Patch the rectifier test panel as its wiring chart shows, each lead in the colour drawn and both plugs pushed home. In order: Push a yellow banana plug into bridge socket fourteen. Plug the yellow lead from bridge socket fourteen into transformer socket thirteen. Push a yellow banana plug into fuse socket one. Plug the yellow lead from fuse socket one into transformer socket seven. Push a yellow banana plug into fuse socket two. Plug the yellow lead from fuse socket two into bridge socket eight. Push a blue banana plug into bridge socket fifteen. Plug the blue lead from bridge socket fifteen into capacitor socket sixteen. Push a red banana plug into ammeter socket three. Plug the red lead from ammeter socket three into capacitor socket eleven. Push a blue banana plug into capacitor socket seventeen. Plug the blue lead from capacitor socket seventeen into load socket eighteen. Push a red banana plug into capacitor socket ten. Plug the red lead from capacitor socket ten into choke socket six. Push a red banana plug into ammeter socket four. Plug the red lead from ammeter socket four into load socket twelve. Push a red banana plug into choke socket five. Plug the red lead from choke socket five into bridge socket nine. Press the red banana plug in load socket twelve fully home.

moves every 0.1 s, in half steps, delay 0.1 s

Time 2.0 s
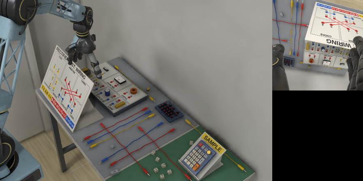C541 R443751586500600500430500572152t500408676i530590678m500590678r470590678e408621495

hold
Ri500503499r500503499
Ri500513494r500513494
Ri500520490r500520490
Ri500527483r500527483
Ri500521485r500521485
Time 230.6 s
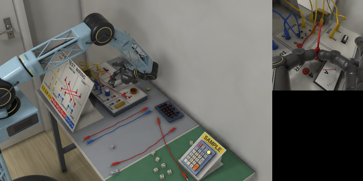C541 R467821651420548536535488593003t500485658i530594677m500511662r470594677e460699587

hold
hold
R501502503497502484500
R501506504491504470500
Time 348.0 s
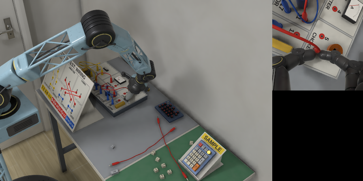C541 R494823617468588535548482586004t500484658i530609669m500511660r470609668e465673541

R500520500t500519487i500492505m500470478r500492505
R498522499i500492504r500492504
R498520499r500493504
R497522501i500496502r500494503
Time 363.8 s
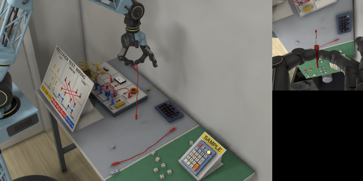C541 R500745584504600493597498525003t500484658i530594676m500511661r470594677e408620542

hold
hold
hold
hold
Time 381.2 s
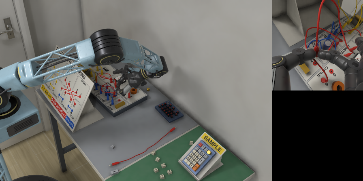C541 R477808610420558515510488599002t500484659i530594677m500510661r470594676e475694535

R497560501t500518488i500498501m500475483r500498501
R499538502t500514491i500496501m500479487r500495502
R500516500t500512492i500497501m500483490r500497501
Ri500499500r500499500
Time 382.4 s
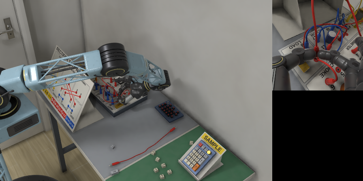C541 R479820610417553515510488599002t500484660i530594676m500510661r470594676e478706537

R502510501
R502508501
R500506500
R500504500
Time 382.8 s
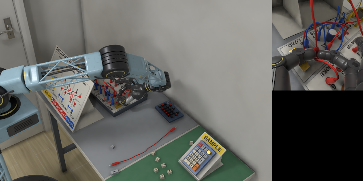C541 R479822611416552516510487599002t500484660i530594676m500510661r470594676e479708537

hold
Rt500513492m500482489
Rt500515491m500479487
Rt500517489m500476484
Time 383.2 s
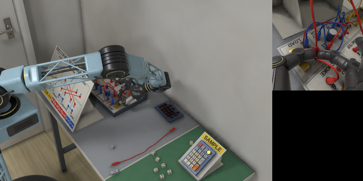C541 R479822611416552515510487599002t500484660i530594676m500510661r470594676e479708537

R502502501499502496500t500519487m500472480
R504502506500502487500t500521485m500470477
R508500507499504477500t500522484m500469476
R508500507498504468500
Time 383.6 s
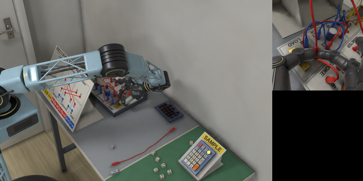C541 R480822611421559516511487599002t500484660i530594676m500510661r470594676e478703537

R503500505498504461500
R501500504499504460500
R499500504499506458500
R499500502501506458500
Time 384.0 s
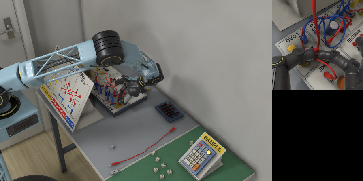C541 R480823611439577517511486598002t500484660i530594676m500510662r470594676e472687536

R499498502501506466500
R501500503500502481500
Rt500520486i500503499m500471478r500503499
Rt500512492i500513493m500484488r500515493
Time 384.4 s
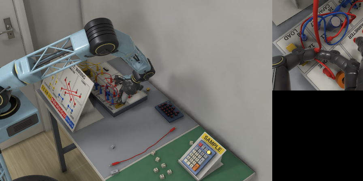C541 R480823611451585518510485598003t500484660i530595676m500510662r470595676e468678537

Rt500501497i500524486m500500496r500520488
Rt500497498i500521487m500506498r500521487
Ri500515489m500507498r500516489
Rt500497499i500509492r500511491
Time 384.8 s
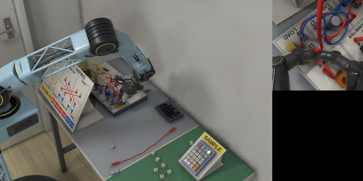C541 R481823612451585518510485598009t500482658i530619662m500515659r470620662e468678537

Rt500498500i500506495m500502501
hold
Rt500505500m500497500
Rm500495500
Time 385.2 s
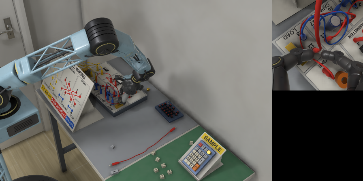C541 R480823612451585519510485598011t500481658i530625657m500516660r470625657e468678537

Rt500505500m500495500
Rt500499500m500495500
Rt500499500m500499500
Rt500507496i500496503m500489494r500497503
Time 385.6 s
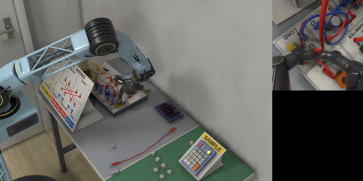C541 R480823612451585519510485598005t500483658i530625657m500512660r470625657e468678537

Rt500515491i500493506m500479486r500493506
Ri500493506r500493506
R500502500t500515491i500492506m500479486r500492506
R500510500t500517490i500492506m500476484r500492506
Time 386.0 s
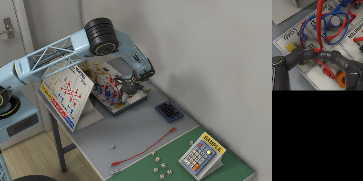C541 R480823611451585518510485598004t500484658i530617663m500511660r470617663e468678537

R500516500t500519488i500492506m500473481r500492506
R500520500t500520486i500492505m500471478r500492505
R499524502i500492505r500492505
R497526501i500492505r500492505
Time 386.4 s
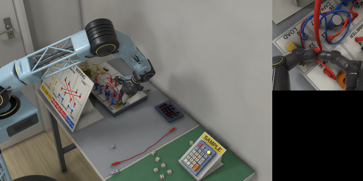C541 R481824611451585518510485598004t500485658i530607670m500512660r470607670e469679537

R499530502t500520487i500492505r500492505
R499528502i500494503m500470478r500493504
hold
hold
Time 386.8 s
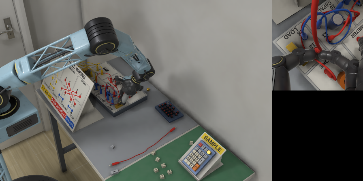C541 R481825611452586516511488599003t500485657i530598675m500512660r470599675e469678539

Ri500497501r500498500
hold
R499526502i500497501m500470478r500498501
R499524502t500517489i500502499m500473481r500502499
R499520502t500511494i500515492m500483490r500506497
R499516502t500500499i500517491m500499498r500519488
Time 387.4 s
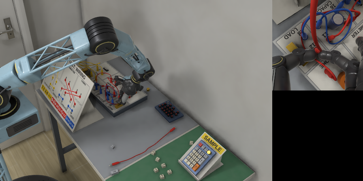C541 R481825611452586516511488599002t500485657i530597675m500511660r470599674e468678540

R499512502t500498501i500520487m500503500r500516490
R499508502i500515489m500504500r500516489
R500506500t500497501i500512490m500504500r500511491
R503496499t500496501m500504500r500508493
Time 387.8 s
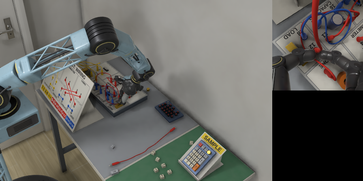C541 R481825611452586517510487599006t500484657i530620661m500514660r470619662e468678539

R508480496t500491502m500505500
R513458494
R518440491t500496500m500503500
R520430492
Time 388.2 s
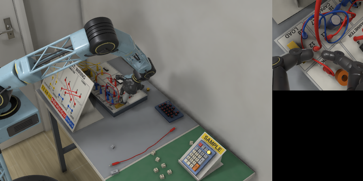C541 R482819611452586518510485598019t500477659i530625657m500519660r470624657e467674535

R522422491t500501499
R519436494t500501500
R509466497
hold
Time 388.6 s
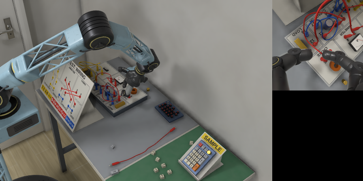C541 R486805609452586519510484598019t500477658i530625657m500520660r470625657e463667533

hold
hold
hold
R512492489495514496500
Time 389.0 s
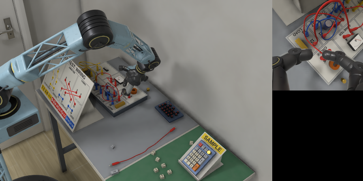C541 R486805609451585519510484598019t500478658i530625657m500520660r470625657e463668533

R524482479489530490500
R532474473485538487500
R530474472487538487500
R532476473487538489500
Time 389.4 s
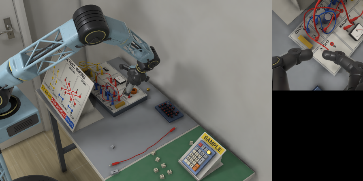C541 R491802605461590521529490595019t500478658i530625657m500520660r470625657e457659533

R532474473489538490500
R532476473491538489500
R532478473491538489500
R533482471493540489500
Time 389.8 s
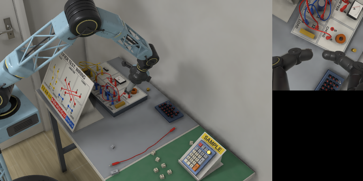C541 R498797600473594523553494585019t500478658i530625657m500520660r470625657e451651533

R534484474494540487500
R533490471496540488500
R535490470498538489500
R535490470499538491500
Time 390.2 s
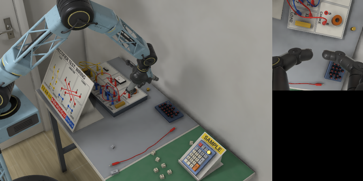C541 R505794594487596525574492567019t500478658i530625657m500520660r470625657e445645533

R536490468499540491500
R535490470501540490500
R535492470502540488500
R536496468503540491500
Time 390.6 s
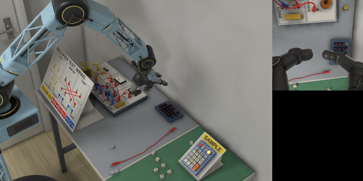C541 R513793588501596527589487544019t500478658i530625657m500520660r470625657e442641533

R538500468505540491500
R541506465508540490500
R544510464508540490500
R544514462510540491500
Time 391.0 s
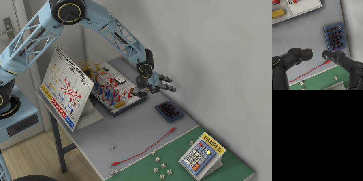C541 R521793581515595528597480517019t500478658i530625657m500520660r470625657e441641531

R546516465511538491500
R544518462511538491500
R544516462514538490500
R543518466516538491500
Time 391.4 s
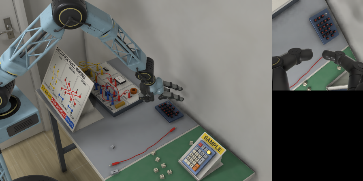C541 R531796574527592529596475489019t500478658i530625657m500520660r470625657e444644525

R542520463516538491500
R538528468518538491500
R534536474520536492500
R527546475522536491500
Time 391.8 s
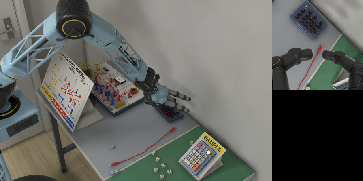C541 R539801567541586530588472461019t500478658i530625657m500520660r470625657e450650513

R524552479522536491500
R521556482522534491500
R522556484524532491500
R520556484526530492500
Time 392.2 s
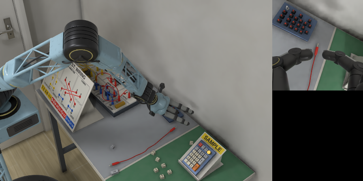C541 R544811563552579531574475437019t500478658i530625657m500520660r470625657e458667492

R520554484526528492500
R515554488522522492500
R511556491515516494500
R506558496508508496500
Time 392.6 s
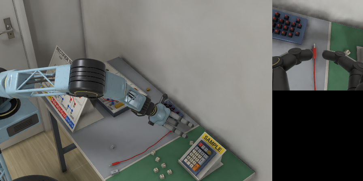C541 R548822560561573532560483422019t500478658i530625657m500520660r470625657e462688474

R502556501
R500538500
R500514500501500498500
hold
